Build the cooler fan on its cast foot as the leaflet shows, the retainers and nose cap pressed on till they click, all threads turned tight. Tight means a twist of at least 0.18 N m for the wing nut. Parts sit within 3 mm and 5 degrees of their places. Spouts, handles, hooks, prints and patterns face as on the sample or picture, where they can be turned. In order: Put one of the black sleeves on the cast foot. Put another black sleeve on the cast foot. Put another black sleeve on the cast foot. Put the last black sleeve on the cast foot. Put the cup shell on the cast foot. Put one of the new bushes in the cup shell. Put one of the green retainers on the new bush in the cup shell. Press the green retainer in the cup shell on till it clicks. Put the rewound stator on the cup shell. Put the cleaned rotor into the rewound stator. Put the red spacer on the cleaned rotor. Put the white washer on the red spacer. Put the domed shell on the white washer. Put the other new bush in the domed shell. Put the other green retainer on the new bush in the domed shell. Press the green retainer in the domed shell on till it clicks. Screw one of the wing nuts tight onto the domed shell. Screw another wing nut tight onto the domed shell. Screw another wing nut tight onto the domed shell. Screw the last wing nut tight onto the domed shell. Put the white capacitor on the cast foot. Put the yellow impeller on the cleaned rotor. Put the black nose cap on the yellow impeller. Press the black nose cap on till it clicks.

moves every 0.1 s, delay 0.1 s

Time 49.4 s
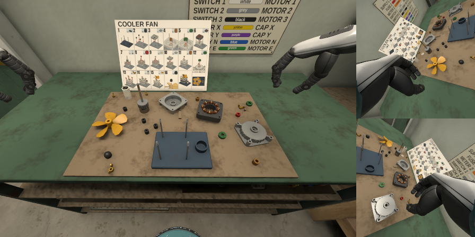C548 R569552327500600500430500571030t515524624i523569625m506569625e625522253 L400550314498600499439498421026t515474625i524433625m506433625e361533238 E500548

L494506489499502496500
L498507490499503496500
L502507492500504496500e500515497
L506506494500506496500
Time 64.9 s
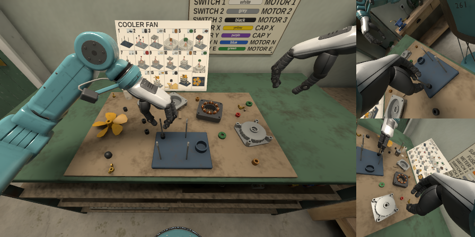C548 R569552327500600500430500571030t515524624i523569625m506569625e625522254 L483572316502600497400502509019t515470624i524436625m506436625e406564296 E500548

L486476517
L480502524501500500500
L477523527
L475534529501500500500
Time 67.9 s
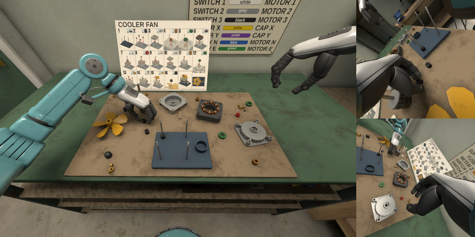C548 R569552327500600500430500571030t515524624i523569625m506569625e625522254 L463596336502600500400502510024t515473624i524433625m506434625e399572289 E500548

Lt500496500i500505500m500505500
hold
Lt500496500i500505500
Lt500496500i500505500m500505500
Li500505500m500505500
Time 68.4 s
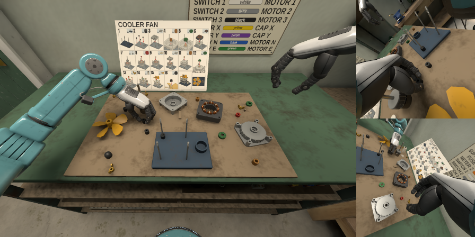C548 R569552327500600500430500571030t515524624i523569625m506569625e625522254 L463596336502600500400502509014t515468624i524439626m506439625e399572289 E500548

Lt500497500i500506500m500505500
Lt500496500i499506500m500505500
Lt500501500i499506500m500499500
Lt500499499i499502499m500501499
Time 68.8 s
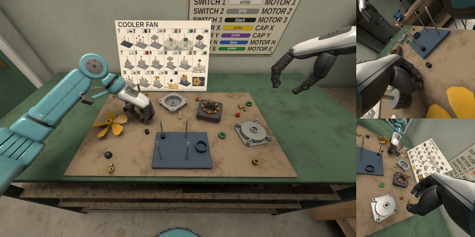C548 R569552327500600500430500571030t515524624i523569625m506569625e625522254 L463596336502600500400502509009t515467625i524445626m506443626e399572289 E500548

Lt501493498i499502498m500503498
Lt501488497i499503498m500506498
Lt501491498i500503499m500504499
Lt501491498i499504499m499505498
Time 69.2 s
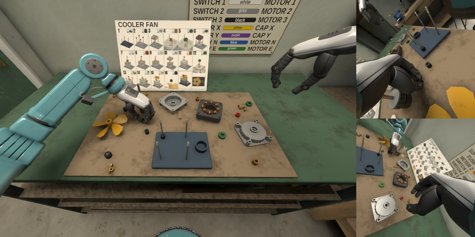C548 R569552327500600500430500571030t515524624i523569625m506569625e625522254 L463596336502600500400502509007t515466624i524445625m507443626e399572289 E500548

hold
hold
L500491500
L500480500
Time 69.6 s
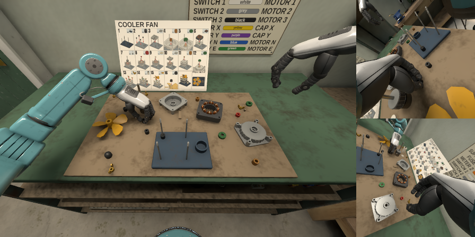C548 R569552327500600500430500571030t515524624i523569625m506569625e625522254 L463595336502600500400502509007t515466624i524445626m506443625e399572289 E500548

L501465499e498482507
L502455496
L506452487
L512455477
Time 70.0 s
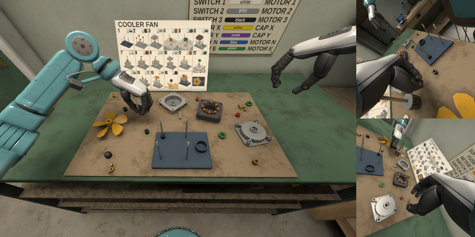C548 R569552327500600500430500571030t515524624i523569625m506569625e625522254 L464578334502600500400502509007t515466624i524445626m506443625e399564292 E500548

L519466465
L523478456499500500500
L525489451t500490497i499505498m500506498
L526494450498500499500t500488496i499506498m500506497
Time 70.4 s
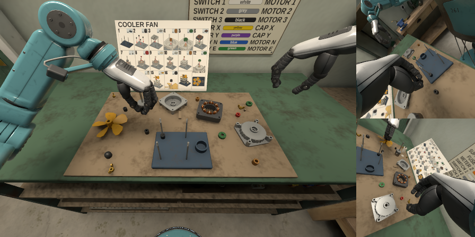C548 R569552327500600500430500571030t515524624i523569625m506569625e625522254 L473567317501600500400501509007t515466624i524445626m506443625e400561293 E500548

L525496452
L522497456m500507497
L517498467498500500500
L511499479
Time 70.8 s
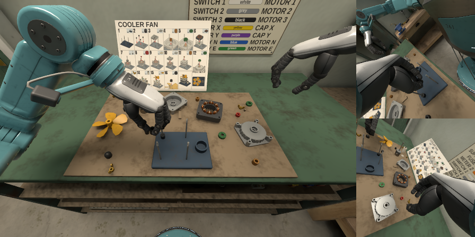C548 R569552327500600500430500571030t515524624i523569625m506569625e625522254 L482566299502600498400502509006t515465624i524445625m507443625e402562295 E500548

L506499490
hold
hold
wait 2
L499503500
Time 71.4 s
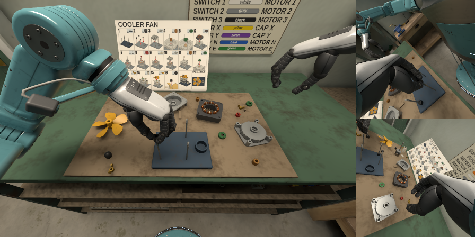C548 R569552327500600500430500571030t515524624i523569625m506569625e625522254 L484566296502600497400502509006t515465624i524445625m507443626e403562295 E500548

L499505500
L500506500
L500505500
L500505500
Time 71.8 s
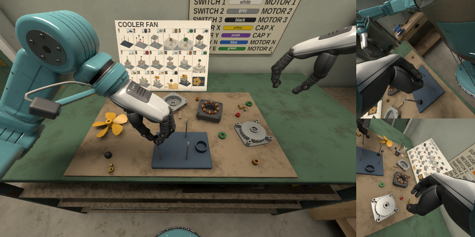C548 R569552327500600500430500571030t515524624i523569625m506569625e625522254 L483568296502600497400502509006t515465624i524445625m507443626e403563294 E500548

L500505500
L500505500
L500506500
hold
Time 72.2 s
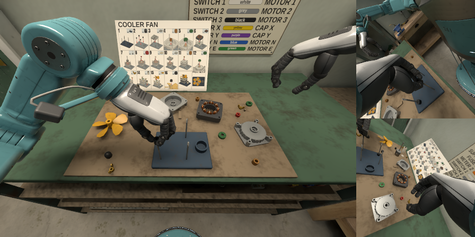C548 R569552327500600500430500571030t515524624i523569625m506569625e625522254 L483569296502600497400502509006t515465624i524446625m507443625e402564294 E500548

hold
hold
L500511500t502484494i499507497m499509495
L500520500t502483494m499510495
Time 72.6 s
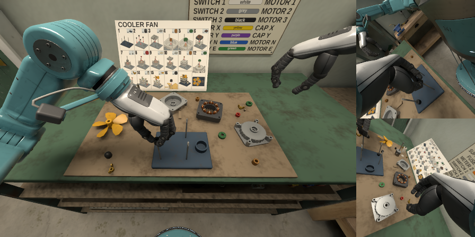C548 R569552327500600500430500571030t515524624i523569625m506569625e625522254 L483570296502600497400502509006t515465624i524446625m506443625e402565294 E500548

L500528500
L500531500m499508496
L500533500
L500533500
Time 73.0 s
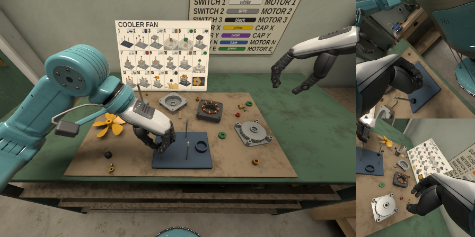C548 R569552327500600500430500571030t515524624i523569625m506569625e626522254 L483581297502600497400502509004t514464623i525446625m505445624e400571290 E500548

L500530500
L500527500
L500522500
L500517500
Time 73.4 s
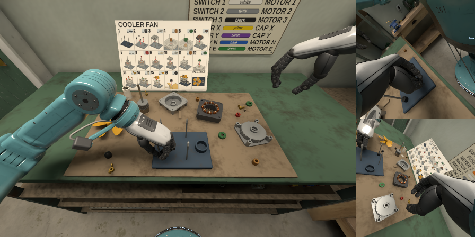C548 R569552327500600500430500571030t515524624i523569625m506569625e626522254 L483590297502600497400502509003t514464623i525446625m505445624e398576286 E500548

L501514500
L501512500
L500509500
Lt503484495i497508497m501506497
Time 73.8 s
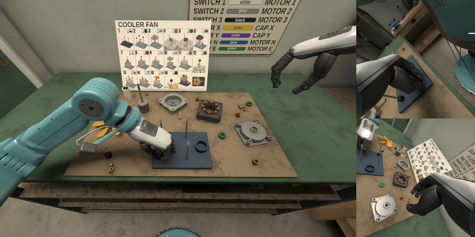C548 R569552327500600500430500571030t515524624i523569625m506569625e626522254 L483593297502600497400502509003t514464623i525446625m505445624e398578285 E500548

L500505500
hold
L500505500
L500504500t504474488i496514494m499512494
L500502500t506461477i494521489m498519489
L500501500t503479491i497511495m499510495
Lt500501500i500499500m500500499
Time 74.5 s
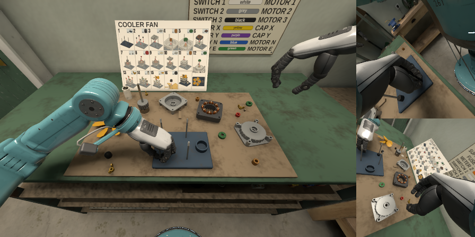C548 R569552327500600500430500571030t515524624i523569625m506569625e625522254 L483593297502600498400502509003t515462623i525446625m506444625e398577285 E500548

L500501499t500503500m500499499
Lt500503500i499498500
L500501500t500502500i500498500m500498500
Lt500503500i500497500m500497500
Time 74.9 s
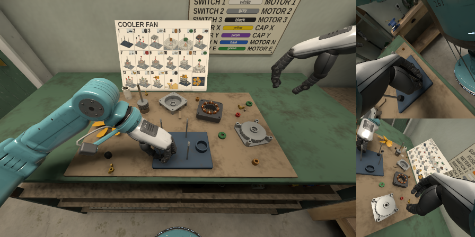C548 R569552327500600500430500571030t515524624i523569625m506569625e625522254 L483593296502600497400502509008t514466623i525443625m506443624e398577285 E500548

Lt500504501i500496500m501496501
Lt500502500m501496500
Lt501500500
Lt501500500i500497500m500499500
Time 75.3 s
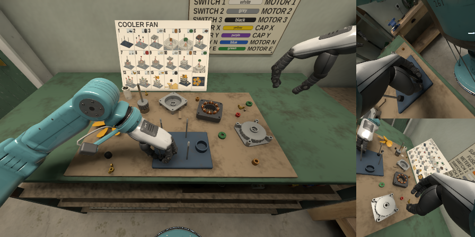C548 R569552327500600500430500571030t515524624i523569625m506569625e625522254 L483593296502600497400502509015t514469623i525439625m507438624e398577285 E500548

Li499497500m500499501
Lt500501501i499498500
hold
hold
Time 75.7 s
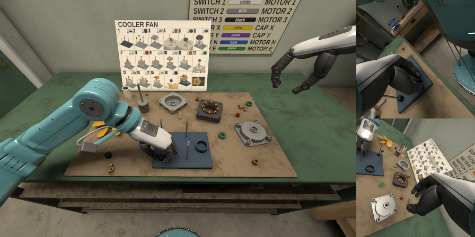C548 R569552327500600500430500571030t515524624i523569625m506569625e625522254 L483593296502600497400502509018t515469624i524437625m507437625e398577285 E500548

hold
L500492500
L500481500
L500467500
L500456500
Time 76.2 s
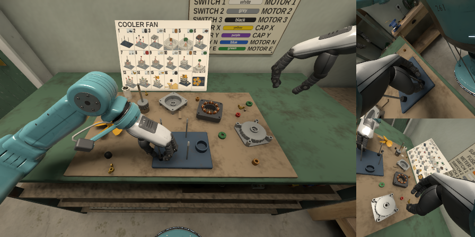C548 R569552327500600500430500571030t515524624i523569625m506569625e625522254 L483586296502600497400502509018t515469624i524437625m507437625e399574288 E500548

L500448500
L499447502500498500500t500503500i500498500m500497500
L493459512500493500500t500504500i500497500m500496500
L487475523501487500500i500497500
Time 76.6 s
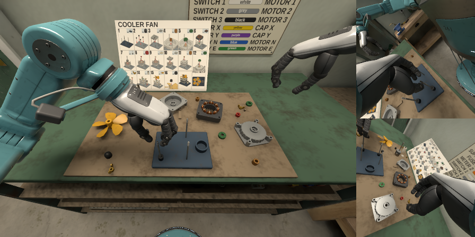C548 R569552327500600500430500571030t515524624i523569625m506569625e625522254 L482566298502600498400502505022t515471624i524435625m507435625e402562295 E500548

L483494529501482500500
L482507531501481500500
L482514532501480500500
L482516532501480500500
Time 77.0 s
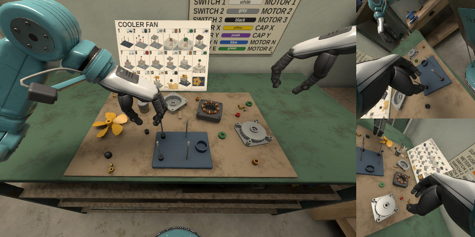C548 R569552327500600500430500571030t515524624i523569625m506569625e625522254 L475566311502600499402502479025t515473624i524433625m507433625e396561291 E500548

L482521532501481500500
L482527531501482501500
L486535525501485501500
L491539517501489500500
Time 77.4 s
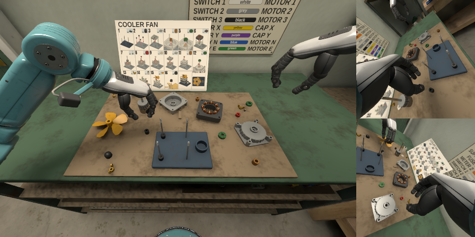C548 R569552327500600500430500571030t515524624i523569625m506569625e626522254 L468577323502600500411502455025t515473624i524433625m507433625e391566285 E500548

L495533508
L498522502
L500511500
hold
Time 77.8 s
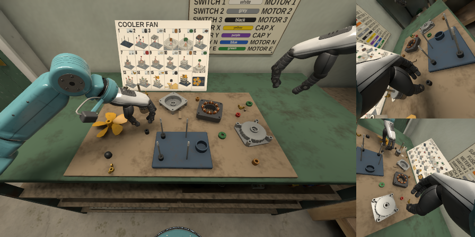C548 R569552327500600500430500571030t515524624i523569625m506569625e626522254 L467587326502600501413502451025t515473624i524433625m507433625e389571282 E500548

hold
L500500500
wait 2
L501505497
L502511495
L503516494500499500500
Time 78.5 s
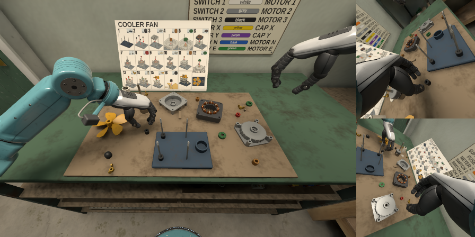C548 R569552327500600500430500571030t515524624i523569625m506569625e625522254 L467590325502600501413502451025t515473624i524433625m507433625e389572281 E500548

L502516494
L502514496
L501511498
L500507500
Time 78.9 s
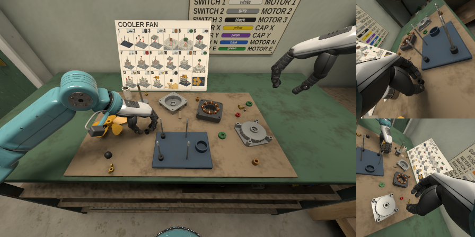C548 R569552327500600500430500571030t515524624i523569625m506569625e625522254 L468595323502600501413502450025t515473624i524433625m507433625e388574278 E500548

hold
L500500500
Lt500496500i500503500m500503500
Lt500494500i500505500m500505500
Li500505500
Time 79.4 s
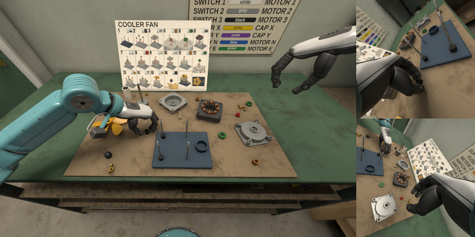C548 R569552327500600500430500571030t515524624i523569625m506569625e625522254 L468596323502600501413502450022t515472624i524435625m507434625e388575278 E500548

Lt500495500i500505500m500505500
Lt500496500i500505500m500505500
Lt500496500i500505500m500505500
Lt500495500i500505500m500505500
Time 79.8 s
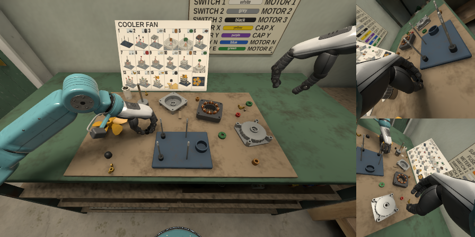C548 R569552327500600500430500571030t515524624i523569625m506569625e625522254 L468596323502600501413502450011t515466625i524441626m507441625e388575278 E500548

Lt500498499i499501499m500501499
Lt501493497i499503498m499503498
Lt501488496i498505498m499505497
Lt501486495i499506498
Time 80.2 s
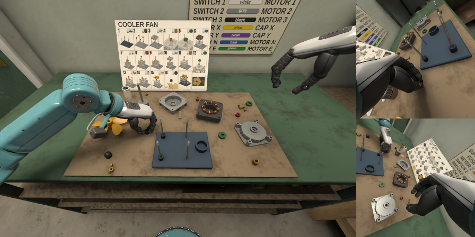C548 R569552327500600500430500571030t515524624i523569625m506569625e625522254 L468596323502600501413502450008t515465624i524442625m506442625e388575278 E500548

Lt501488496
Li499506498m500506498
hold
Lm500506497
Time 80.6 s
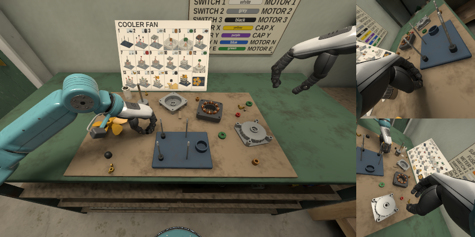C548 R569552327500600500430500571030t515524624i523569625m506569625e625522254 L468596323502600501413502450006t515463624i524443625m506442625e388575278 E500548

hold
L500495500
L500487500
L500474500
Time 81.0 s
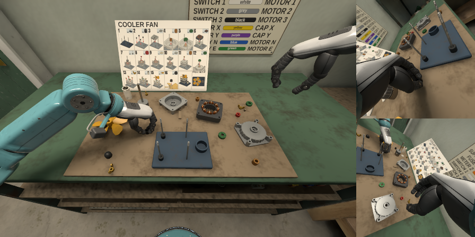C548 R569552327500600500430500571030t515524624i523569625m506569625e625522254 L468595323502600501413502450006t516463624i524443625m506442625e388574279 E500548

L501462500e504479515
L507453499
L515450497499500500500
L526455495
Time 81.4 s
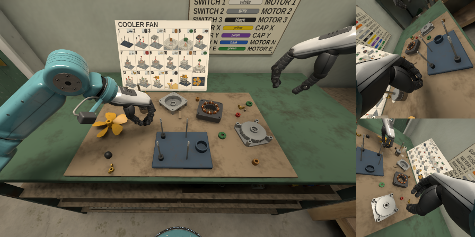C548 R569552327500600500430500571030t515524624i523569625m506569625e626522254 L470578323502600501413502450006t516463624i524443625m506442625e392565287 E500548

L537463492
L546472490499500500500t499490497
L551478490
L550487490499500499500
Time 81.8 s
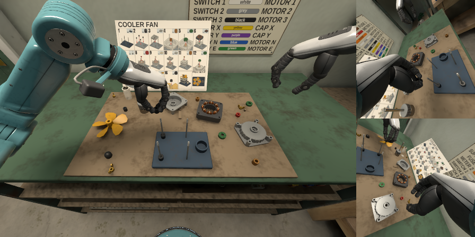C548 R569552327500600500430500571030t515524624i523569625m506569625e625522254 L486564319502600500413501450006t515463624i524443625m506442625e408556299 E500548

L545497490
L533506493
L517513497
L505513499
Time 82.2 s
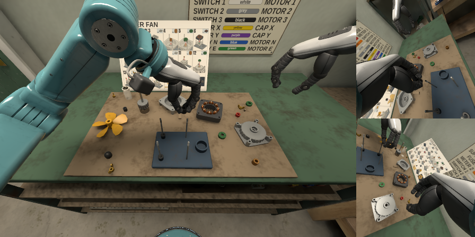C548 R569552327500600500430500571030t515524624i523569625m506569625e625522254 L502563316502600499413501450006t515464624i524443625m506442625e419556303 E500548

L500507500
L500502500
hold
hold
